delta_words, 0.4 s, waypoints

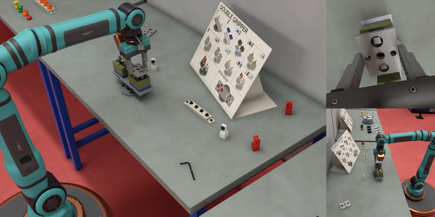R -180 987 1525, 0 100 0, -82 0 -57, 56. Base. Camera 1119, -5 62 79, 100 8 0

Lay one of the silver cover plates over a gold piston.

R down 16 close 10 B500500500
